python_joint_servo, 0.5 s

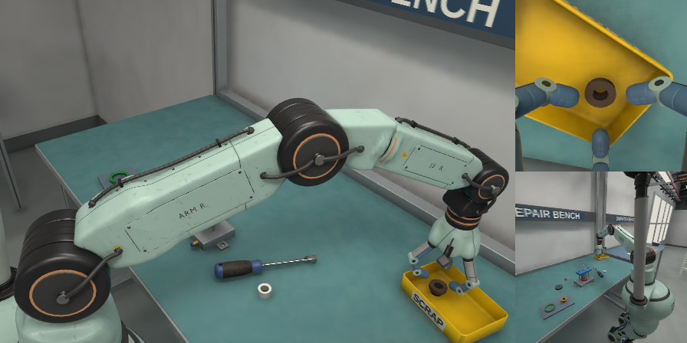R joints 26 54 53 3 66 -101, 586 -288 909, -1 0 -100, 27 96 0, 49, tips 0 -31 133, 29 16 133, -30 16 134. Torso joints 278. Base. Camera -145 -513 1591, 57 61 -55, 74 -67 3
arm.servo_j([0.446, 0.948, 0.929, 0.060, 1.147, -1.761])
arm.gripper.move(0.049)
arm.move_thumb(0.000, -0.031, 0.133)
arm.move_index(0.029, 0.016, 0.133)
arm.move_middle(-0.030, 0.016, 0.134)
torso.move(0.278)
base.move(0.000, 0.000, 0.000)

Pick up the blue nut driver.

arm.servo_j([0.447, 0.931, 0.918, 0.059, 1.177, -1.761])
arm.gripper.move(0.048)
arm.move_thumb(0.000, -0.033, 0.135)
arm.move_index(0.028, 0.017, 0.135)
arm.move_middle(-0.029, 0.016, 0.135)
